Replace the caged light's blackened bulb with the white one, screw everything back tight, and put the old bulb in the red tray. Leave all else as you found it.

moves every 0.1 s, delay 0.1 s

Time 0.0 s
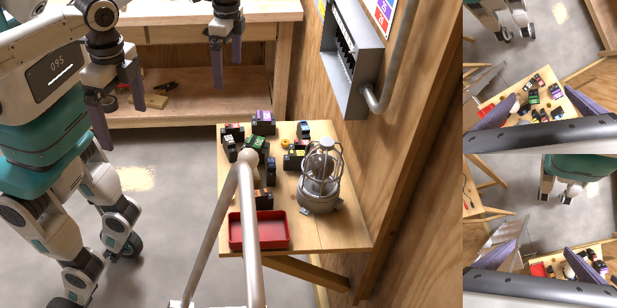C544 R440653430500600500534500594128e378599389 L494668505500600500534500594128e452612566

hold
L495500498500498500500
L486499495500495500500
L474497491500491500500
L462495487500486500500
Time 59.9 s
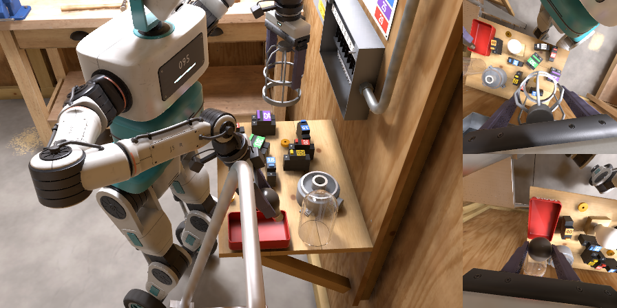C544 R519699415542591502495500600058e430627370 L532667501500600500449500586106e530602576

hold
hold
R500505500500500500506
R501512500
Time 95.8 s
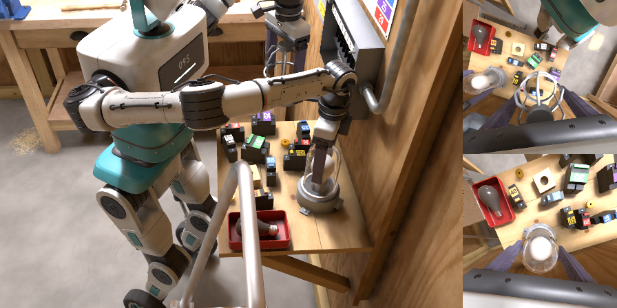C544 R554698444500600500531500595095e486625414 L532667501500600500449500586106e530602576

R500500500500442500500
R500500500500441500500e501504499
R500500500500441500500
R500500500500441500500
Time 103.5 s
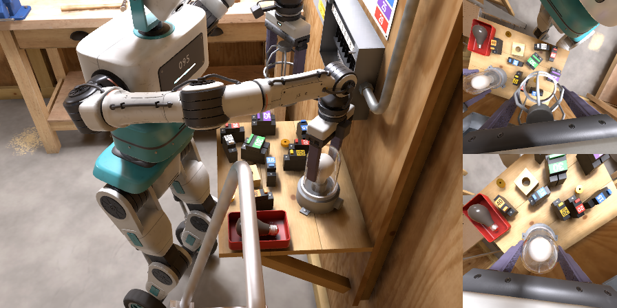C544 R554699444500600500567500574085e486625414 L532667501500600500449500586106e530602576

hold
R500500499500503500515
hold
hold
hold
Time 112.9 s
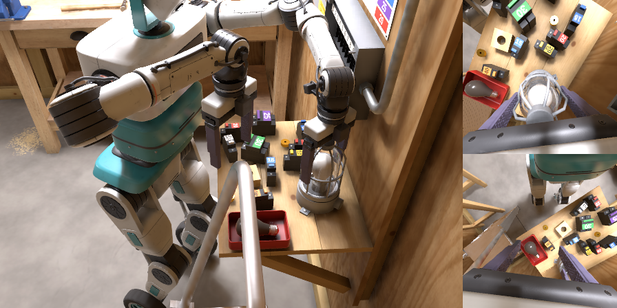C544 R497674433500600500562500578100e441606383 L554701444500600500583500555107e540627518

L500500499500501500500
hold
hold
L500500500500496500500e498496498
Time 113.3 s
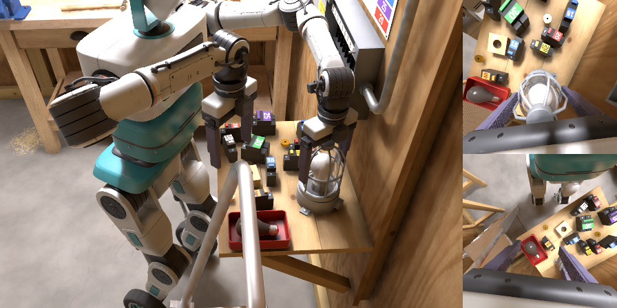C544 R497674433500600500562500578100e441606383 L554701444500600500584500554114e540628518

L500500500500475500500e497493498
L500500500500453500500
L500500500500443501500
L500500500500441500500
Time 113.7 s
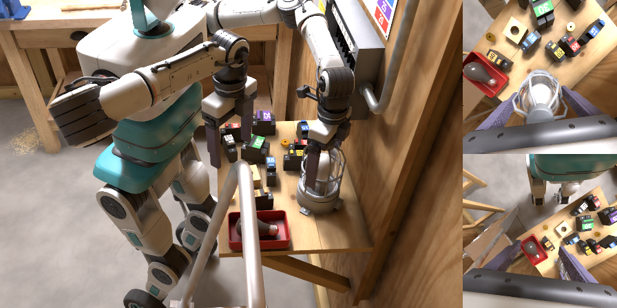C544 R497674433500600500562500578100e441606383 L554701444500600500549500587114e539625517

L500500500500441500500e495490498
L499500500500442500500
L500500500500442500500
L500500500500441500500
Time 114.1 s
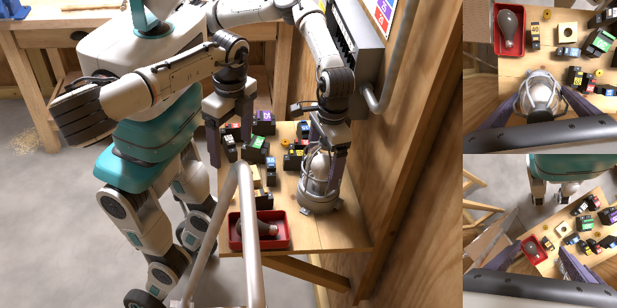C544 R497674433500600500562500578100e441606383 L554701444500600500453500588114e537621516

L500500500500441500500
L500499500500441500500e494491497
L500500500500441500500
L500500500500446500480
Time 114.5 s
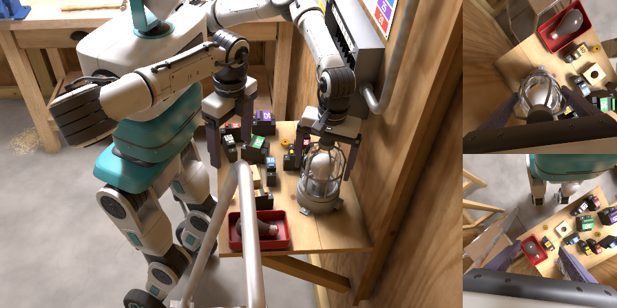C544 R497674433500600500562500578100e441606383 L554701444500600501404500528114e535619515

L500500500499467500500
L500500500500488500500
hold
L500500500
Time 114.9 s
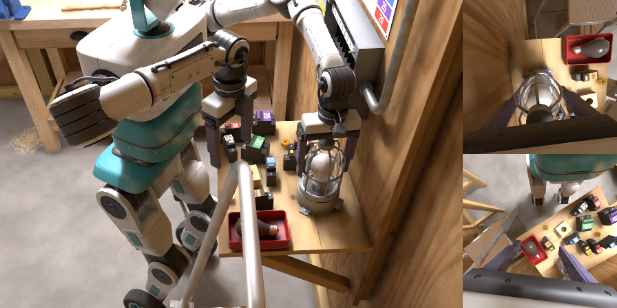C544 R497674433500600500562500578100e441606383 L554701444500600500401500487107e534617514

hold
L500500500500504500500
L500500500500520500500e500500501
L500500500500537500500
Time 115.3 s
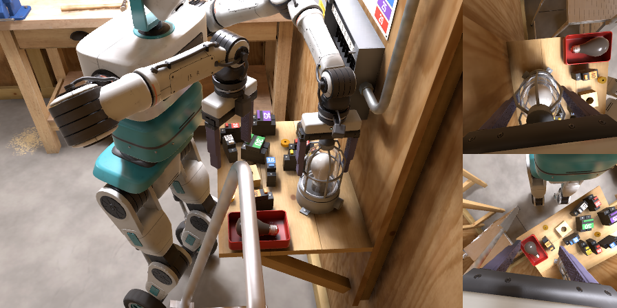C544 R497674433500600500562500578100e441606383 L554701444500600500400500493107e534617514

L500500500500544500500
L500500500499545500500
L500500500499546500500
L500500500500546500500
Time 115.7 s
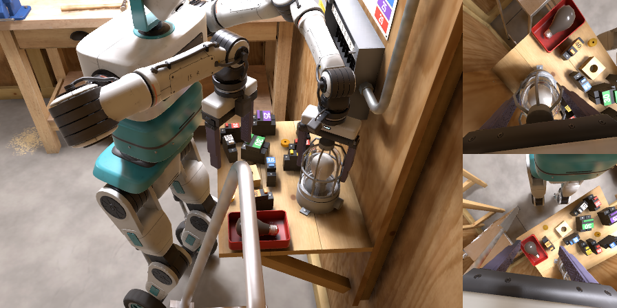C544 R497674433500600500562500578100e441606383 L554701444500600500417500556107e536619516

L500500500500546500500e502504501
L501500500500545500500
L501500500500541500500
L501500500500536500500
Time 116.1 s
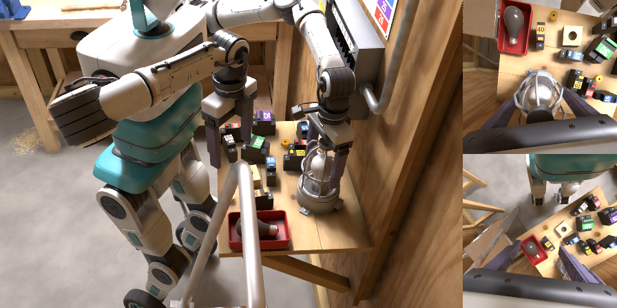C544 R497674433500600500562500578100e441606383 L554701444500600500471500596107e537622516

L501500500500531500500
L500500499500525500500
L499500500500515500500
hold
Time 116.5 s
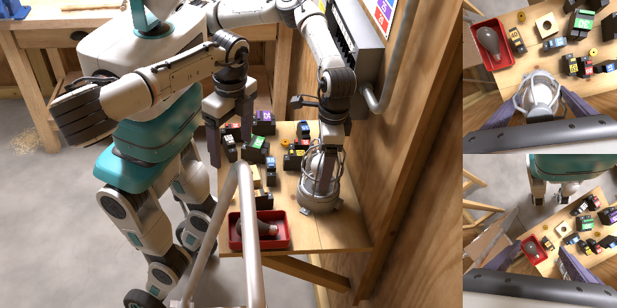C544 R497674433500600500562500578100e441606383 L555701444500600501511499599106e538624517

hold
L500501499500512500500
L500501499500523500500
L499501500500525500500
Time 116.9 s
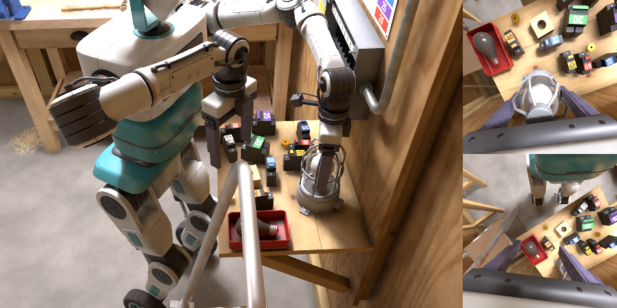C544 R497674433500600500562500578100e441606383 L554701444500600500522500598106e539625517

L500500500500520500500
L499500500500512500500
hold
hold
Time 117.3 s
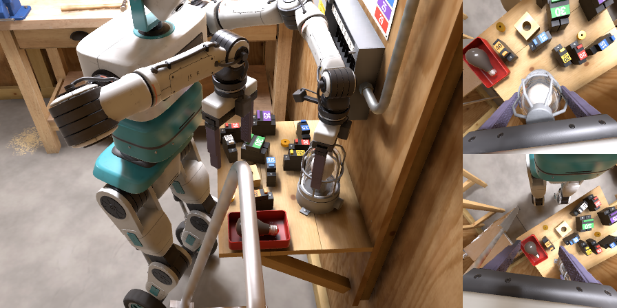C544 R497674433500600500562500578100e441606383 L554701444500600500541500591107e539626517

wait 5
L499500500500504500510
L499500500500504500507
hold
L499500500
hold
hold
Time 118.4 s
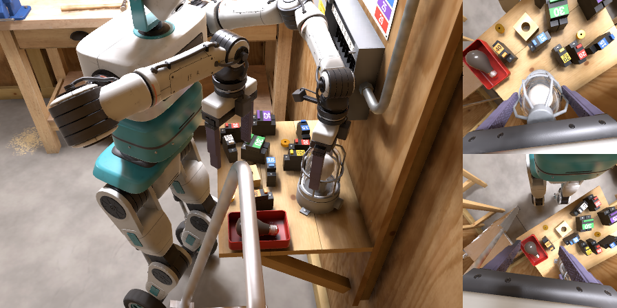C544 R497674433500600500562500578100e441606383 L554701444500600500543500590114e539626517

L501497500500496500500
L500492500500487500500e497492499
L500484500500481500504e495487499
L500477500500479500500
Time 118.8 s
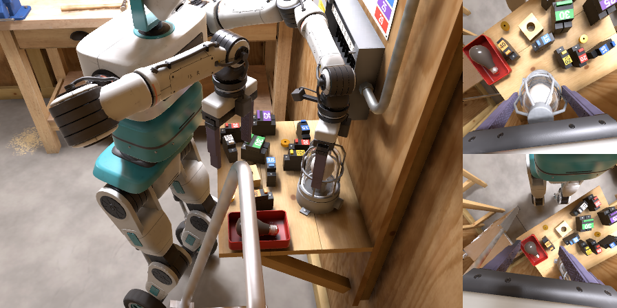C544 R497674433500600500562500578100e441606383 L554697444500600500528500596114e538623517

L500470500500482500500
L500461500500490500500
L500456501500495500500
L500455501500497500500
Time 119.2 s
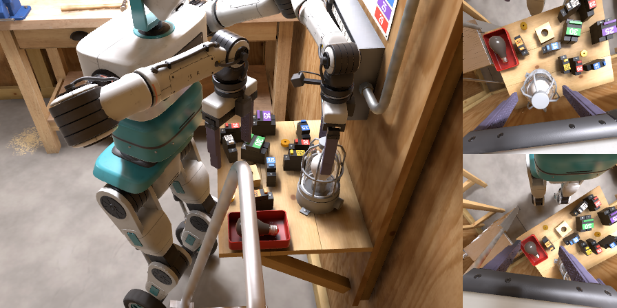C544 R497674433500600500562500578100e441606383 L554684444500600500510500599118e536618517

L497462507500497500510
L493473517
L489483530
L485490541e506481545
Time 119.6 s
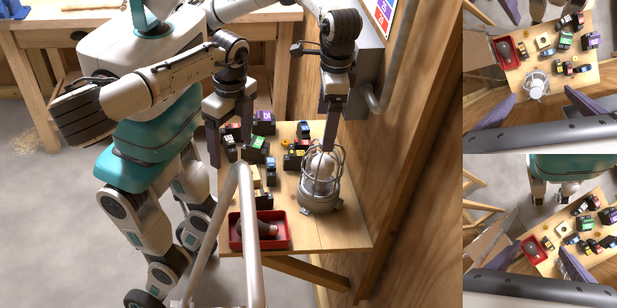C544 R497674433500600500562500578100e441606383 L551668451500600500507500600128e534609525

L482494546
L482496546
L485497538
L490498527
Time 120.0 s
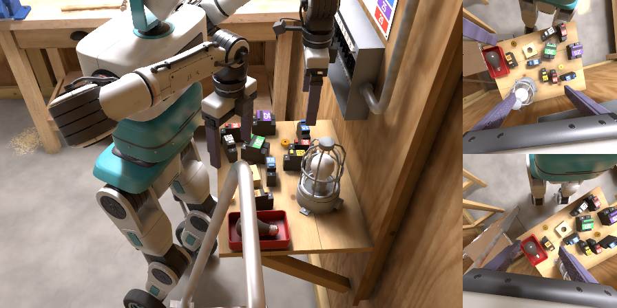C544 R497674433500600500562500578100e441606383 L544666469501600499507501600128e536604541

L494499515
hold
L499500501
hold
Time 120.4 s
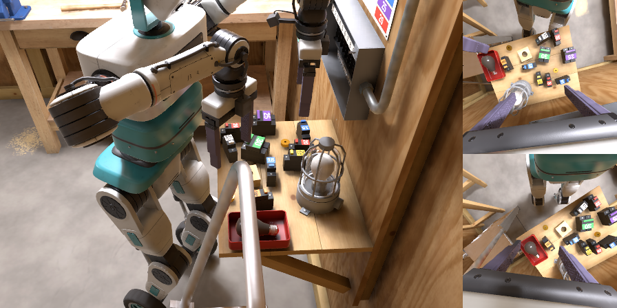C544 R497674433500600500562500578100e441606383 L542666474500600500507500600128e536603549

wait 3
L501500500
hold
L501501500
hold
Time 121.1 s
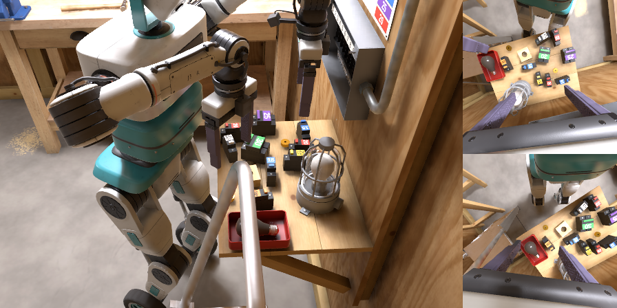C544 R497674433500600500562500578100e441606383 L542666474500600500507500600128e536603549

hold
hold
hold
hold
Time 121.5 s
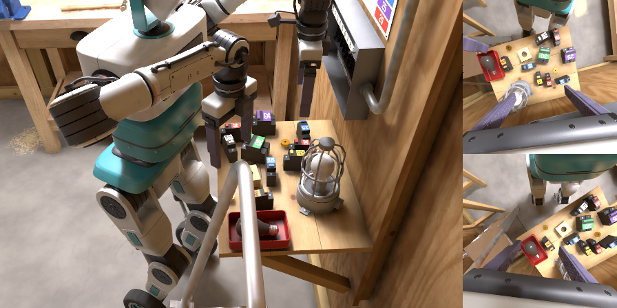C544 R497674433500600500562500578100e441606383 L542666474500600500507500600128e536604549

hold
hold
hold
hold
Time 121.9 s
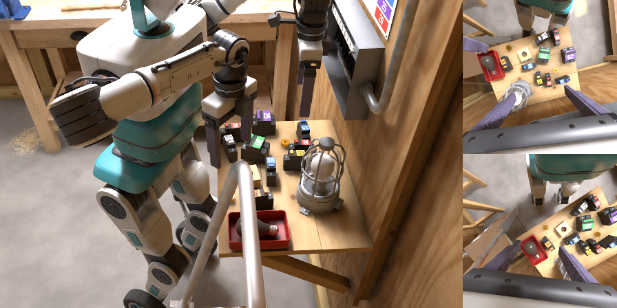C544 R497674433500600500562500578100e441606383 L542666474500600500507500600128e536604549

done
